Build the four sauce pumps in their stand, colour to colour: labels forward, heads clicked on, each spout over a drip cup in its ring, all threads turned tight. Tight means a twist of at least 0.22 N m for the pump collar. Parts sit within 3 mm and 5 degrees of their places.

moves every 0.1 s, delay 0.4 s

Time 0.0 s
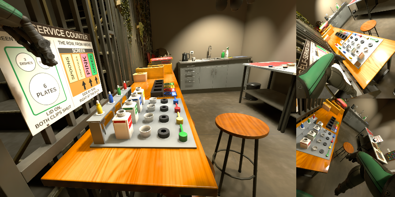C519 R517486289500600500540500592096t515488623i521606624m504606625r487607622l472604602e570481227 L432499317500600500460500408096t515512623i521394624m504394625r487393622l472396602e378511255 E525508

hold
B500497502
B500491508
B501482516
B501472525
L504498498 B501463532
B502455539
B503449544
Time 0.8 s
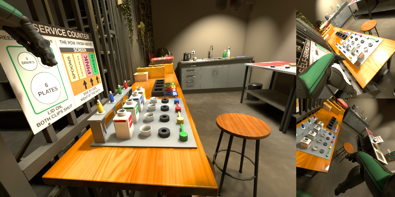C520 R517486289500600500540500592096t515488623i521606624m504606625r487607622l472604602e570481226 L432499317501600500460500408096t515512623i521394624m504394625r487393622l472396602e378511256 E525508

B503444549
B504440553
B504437556
B504435558
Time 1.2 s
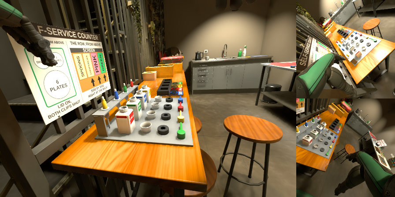C519 R517486289500600500540500592096t515488623i521606624m504606625r487607622l472604602e568481227 L432499317501600500460500408096t515512623i521394624m504394625r487393622l472396602e377511258 E525508

B504434558
B505435556
B504438554
B503443551
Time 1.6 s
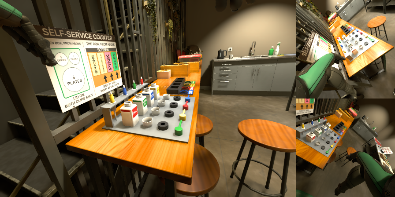C519 R517486289500600500540500592096t515488623i521606624m504606625r487607622l472604602e567481227 L432499317500600500460500408096t515512623i521394624m504394625r487393622l472396602e376511259 E525508

B503448546
B503454541
B502461534
B501469527
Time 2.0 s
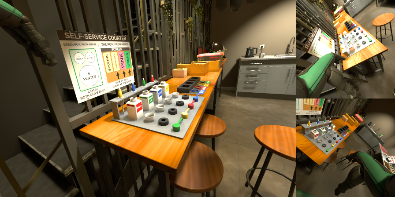C519 R517486289500600500540500592096t515488623i521606624m504606625r487607622l472604602e567481227 L433499317500600500460500408096t515512623i521394624m504394625r487393622l472396602e376511259 E525508

B500478519
B500488511
B500496505
B501498505
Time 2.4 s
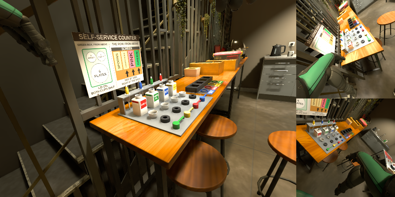C519 R517486289500600500540500592096t515488623i521606624m504606625r487607622l472604602e569481227 L433499317500600500460500408096t515512623i521394624m504394625r487393622l472396602e377511256 E525508

B502497511
B503494519
B505492526
B506490532
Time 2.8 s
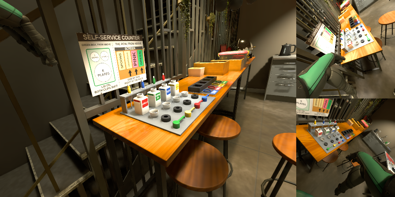C519 R517486289500600500540500592096t515488623i521606624m504606625r487607622l472604602e570481227 L433499317500600500460500408096t515512623i521394624m504394625r487393622l472396602e378511256 E525508

B507488539
B508486545
B510485551
B511483556
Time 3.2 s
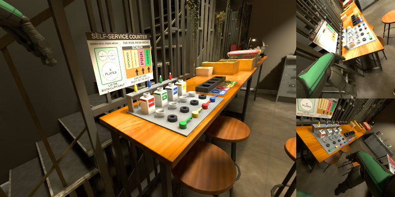C519 R517486289500600500540500592096t515488623i521606624m504606625r487607622l472604602e569481226 L432499317500600500460500408096t515512623i521394624m504394625r487393622l472396602e378511257 E525508

B512481561
B513480566
B514479571
B514478574
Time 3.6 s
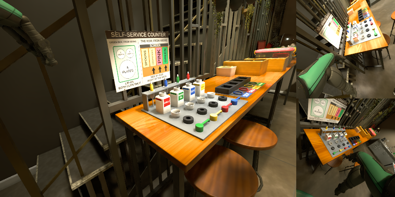C519 R517486289500600500540500592096t515488623i521606624m504606625r487607622l472604602e569481225 L432499317500600500460500408096t515512623i521394624m504394625r487393622l472396602e378511258 E525508

B515477577
B516477580
B516476583
B516475584
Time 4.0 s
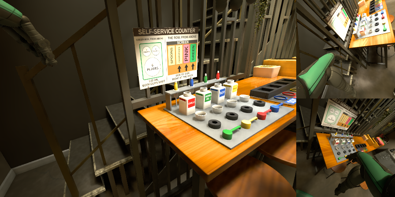C519 R517486289500600500540500592096t515488623i521606624m504606625r487607622l472604602e569481225 L432499317500600500460500408096t515512623i521394624m504394625r487393622l472396602e378511258 E525508

B517475585
B517475585
B517475585
B517475585
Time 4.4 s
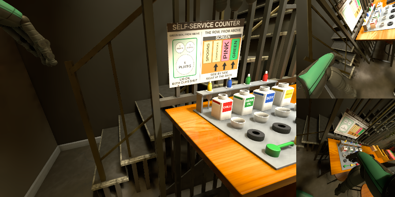C519 R517486289500600500540500592096t515488623i521606624m504606625r487607622l472604602e569481224 L432499317500600500460500408096t515512623i521394624m504394625r487393622l472396602e378511259 E525508

B516475584
B516476582
B515477579
B515477576
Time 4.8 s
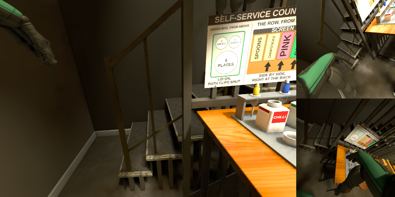C519 R517486289500600500540500592096t515488623i521606624m504606625r487607622l472604602e569481224 L432499317500600500460500408096t515512623i521394624m504394625r487393622l472396602e378511259 E525508

B514478572
B513479569
B512481565
B512482560
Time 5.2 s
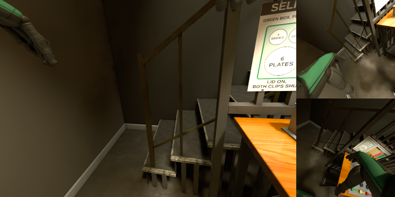C519 R517486289500600500540500592096t515488623i521606624m504606625r487607622l472604602e569481225 L432499317500600500460500408096t515512623i521394624m504394625r487393622l472396602e378511258 E525508

B511484554
B509485548
B508487542
B507489537
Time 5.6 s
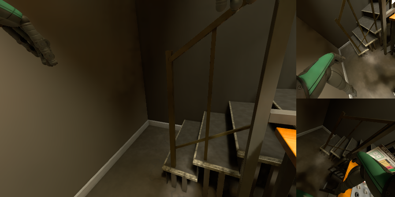C519 R517486289500600500540500592096t515488623i521606624m504606625r487607622l472604602e569481225 L432499317500600500460500408096t515512623i521394624m504394625r487393622l472396602e378511258 E525508

B505491530
B504493523
B503495516
B502497510
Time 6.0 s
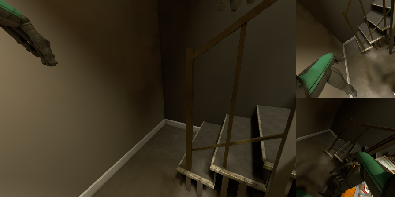C519 R517486289500600500540500592096t515488623i521606624m504606625r487607622l472604602e569481226 L432499317500600500460500408096t515512623i521394624m504394625r487393622l472396602e378511257 E525508

hold
hold
hold
hold
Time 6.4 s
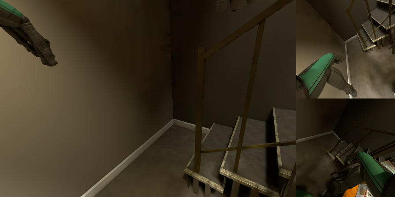C519 R517486289500600500540500592096t515488623i521606624m504606625r487607622l472604602e570481227 L432499317500600500460500408096t515512623i521394624m504394625r487393622l472396602e378511256 E525508

hold
hold
R500497499 L500497499
R499492498e500496503 L499492498e499494500
R499487497e500491504 L499487498e497489500
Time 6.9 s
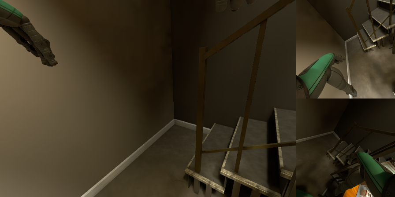C519 R517486289500600500540500592096t515488623i521606624m504606625r487607622l472604602e570481227 L432499317500600500460500408096t515512623i521394624m504394625r487393622l472396602e378511255 E525508

R499482497501500500500e500485502 L499483498501500500500e496483498
R499480498e499482501 L499480498e497478497
R499476499e497479500 L500475499e499473495
R500474500e495479499 L500473500e500471495
R500476500e496480499 L500476500e499474495
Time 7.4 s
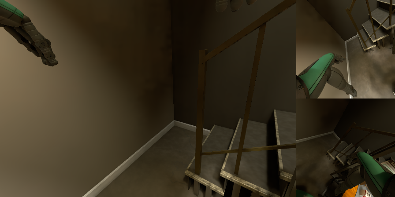C519 R518486290500600500540500591096t515488623i521606624m504606625r487607622l472604602e570482230 L433499318500600500460500409096t515512623i521394624m504394625r487393622l472396602e378510257 E525508

R500480500e498481498 L500480500e498477496
R500480501e498481498 L500480500e498477496
R501479500e498481498 L500479500e499476496
R501480500e499481498 L501480500e498477496
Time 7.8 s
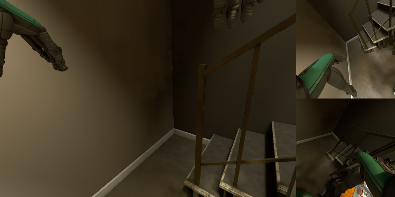C516 R520487294500600501541499591096t515488623i521606624m504606625r487607622l472604602e571485234 L435500323500600501459501409096t515512623i521394624m504394625r487393622l472396602e380511260 E525508

R500480500e498480497 L501480500e498477497
R500481501e498480497 L500480500e498477497
R500480501e498480498 L500479501e499476497
R501480500e499481498 L500480501e499477497
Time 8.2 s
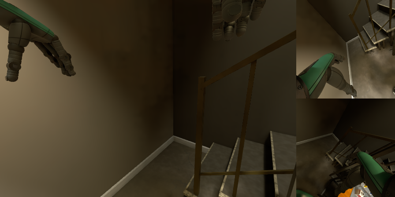C514 R522488298500600501541499591096t515488623i521606624m504606625r487607622l472604602e572487237 L437501327500600500459500409096t515512623i521394624m504394625r487393622l472396602e382511263 E525508

R501479500e498481498 L501480500e499477497
R501481500e498481499 L501481500e499478497
R500480500e498481499 L501480501e499477498
R500480501e498480499 L500480501e499477498
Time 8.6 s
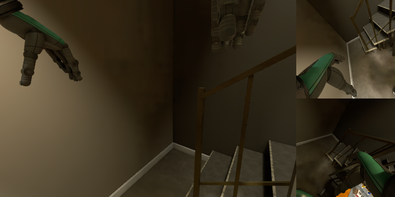C512 R524490303500600501541499591096t515488623i521606624m504606625r487607622l472604602e573488240 L440503332500600500459500409096t515512623i521394624m504394625r487393622l472396602e384510266 E525508

R500480501e498480499 L500480500e499478498
R500481501e499481499 L500481500e499479499
R500481501e499481500 L501480501e499478499
R501480501e499480500 L501479501e500477499
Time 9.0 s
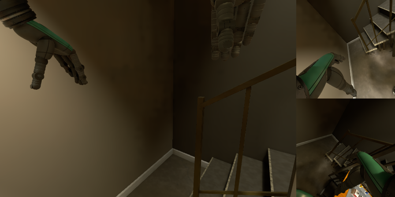C510 R526491306500600501541499591096t515488623i521606624m504606625r487607622l472604602e573490243 L441504335500600500459500409096t515512623i521394624m504394625r487393622l472396602e385510268 E525508

R501480500e499480500 L500480501e499478499
R501481500499500500500e499481500 L500481500499500500500e499479500
R500483500e500481501 L500482500e499480501
R500487501e504483501 L500486501e497484501
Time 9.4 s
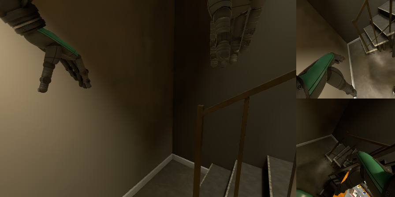C509 R527492309500600501541499591096t515488623i521606624m504606625r487607622l472604602e574492245 L442505338500600500459501409096t515512623i521394624m504394625r487393622l472396602e386511270 E525508

R500491501e504489501 L501492501e497490501
L501497501e499497501
hold
hold
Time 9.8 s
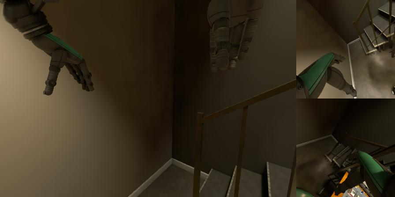C508 R528494311500600500541500591096t515488623i521606624m504606625r487607622l472604602e575493247 L443507340500600499459500409096t515512623i521394624m504394625r487393622l472396602e387511272 E525508

R500498500
hold
hold
Rr500499500
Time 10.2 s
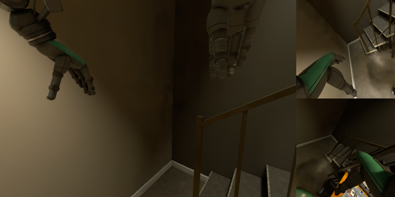C508 R528496312500600500541500591096t515488623i521606624m504606625r487607622l472604602e576495248 L444509341500600499459500409096t515512623i521394624m504394625r487393622l472396602e386513273 E525508

Ri501500500m501500500r500482501l500495503
Ri502500500r501452490l503467506
Ri502500500m502500500r502438461l507440489
Rr502457450l507444460
Rr501484462l502472455
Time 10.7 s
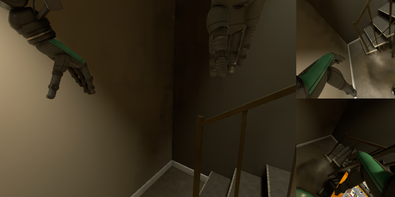C508 R528496312500600500541500591096t515488623i521606624m504606625r487601622l472603603e576494248 L444508341500600500459500409096t515512623i521394624m504394625r487393622l472396602e386513273 E525508

Rr501498481
Rl501500492
Rr500500496l501500496 E499500
Rr500500498 E486505
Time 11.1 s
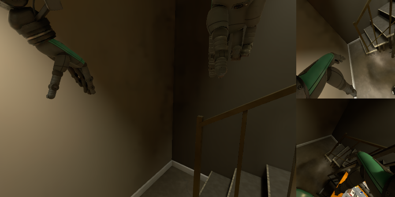C508 R528496312500600500541500591096t515488623i523606624m506606625r489540579l478538579e576494248 L444508341500600500459500409096t515512623i521394624m504394625r487393622l472396602e386513273 E525508

E461516
Rl500500499 E429529
E396542
E371553
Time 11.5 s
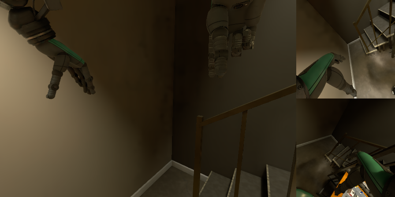C508 R528495312500600500541500591096t515488623i523606624m506606625r490540567l479539561e576494248 L444508341500600500459500409096t515512623i521394624m504394625r487393622l472396602e386513273 E525508

E354559
E350561
E357558
E376551
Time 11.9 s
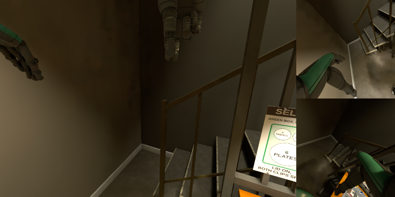C515 R501493318500600500511500599096t515488623i523606624m506606625r490540566l479539560e566492271 L412506319500600500489500401096t515512623i521394624m504394625r487393622l472396602e378510237 E507515

E404539
E440524
hold
hold
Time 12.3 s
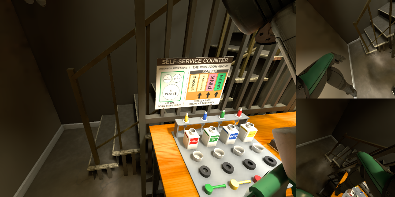C530 R448487304500600500450500587096t515488623i523606624m506606625r490540566l479539560e527486305 L375500253501600500549500413096t515512623i521394624m504394625r487393622l472396602e396504166 E471530

hold
hold
hold
hold
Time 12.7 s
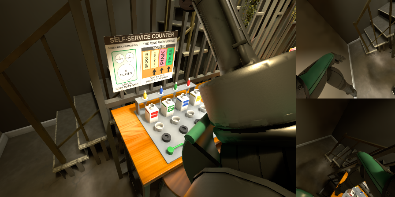C536 R430485289500600500429500571096t515488623i523606624m506606625r490540566l479539560e506484311 L373498220501600500571500429096t515512623i521394624m504394625r487393622l472396602e416502142 E455536

hold
R500500500499500500500
R499502499497499501500
R497504497493499503500
R495506495488498504500e504506511
R495508492483498505500e506508514
R495508489478498506500e507511517
R495508486473498506500e508515520
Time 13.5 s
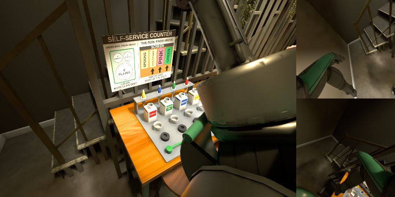C536 R429485288500600498428501570096t515488623i523606624m506606625r490540566l479539560e506485312 L373498219501600500571500430096t515512623i521394624m504394625r487393622l472396602e416502142 E455536

R497505484467499506500e509518522
R499500482462501505500e512521524
R503494482456502504500e514524525
R506486484451504502500e517527526
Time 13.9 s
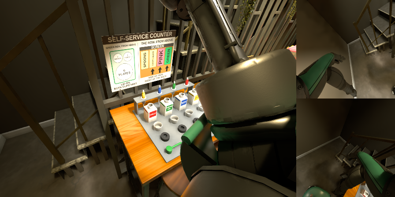C536 R426489284493596475426512566096t515488623i523606624m506606625r490540566l479539560e508488317 L373498220501600500571500430096t515512623i521394624m504394625r487393622l472396602e416502142 E455536

R510478489446506498500e520531525
R512470497442507495500e524533524
R514465509438508491500e526535522
R514461524434508486500e530537520
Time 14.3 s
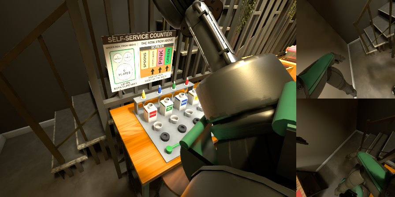C536 R426487273486562422425544549096t515488623i523606624m506606625r490540566l479539560e514500330 L373498220501600500571500430096t515512623i521394624m504394625r487393622l472396602e416502142 E455536

R513462539431508482500e532536516
R511468554430507479500e535535512
R509480568428506476500e537535508
R506495579426505474500e540535504
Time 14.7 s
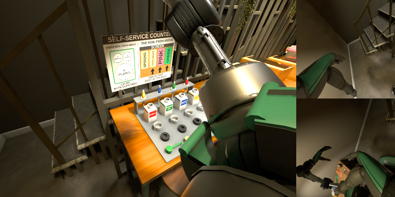C536 R430473271479494402433573510096t515488623i523606624m506606625r490540566l479539560e522510337 L373498219501600500571500430096t515512623i521394624m504394625r487393622l472396602e416502142 E455536

R504512585425504473500e541529499
R504533587425504472500e544526496
R506553585425505473500
R512570579425507474500
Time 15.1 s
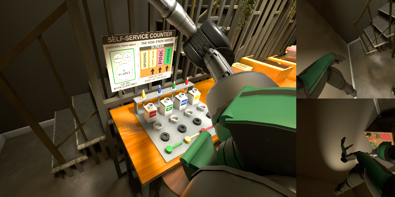C536 R434458295455424453454565439096t515488623i523606624m506606625r490540566l479539560e537525342 L373498220501600500571500430096t515512623i521394624m504394625r487393622l472396602e416502142 E455536

R520586570425510475500
R531596559427514477500
R542598546432518479500
R550591533440522481500
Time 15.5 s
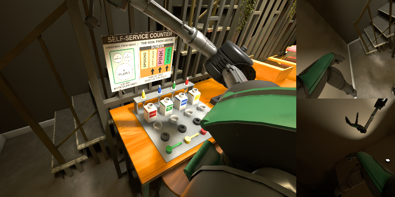C536 R434471335424448538461489408096t515488623i523606624m506606625r490540566l479539560e555536341 L373498219501600500571500430096t515512623i521394624m504394625r487393622l472396602e416502142 E455536

R554580521448524483500e534485471
R554568511456525484500e528480472
R552557504463525485500e522476475
R549549497468524486500e515474477
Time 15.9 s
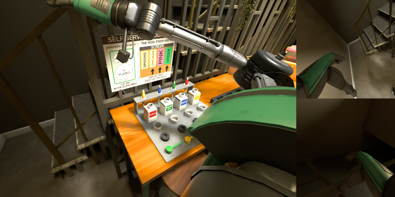C536 R446514362431536563434433466096t515488623i523606624m506606625r490540566l479539560e575538331 L373498220501600500571500430096t515512623i521394624m504394625r487393622l472396602e416502142 E455536

R545538493473523488500e511473479
R540532491477521488500e508476483
R535525489482519489500e502478487
R530519489486516490500e501481489
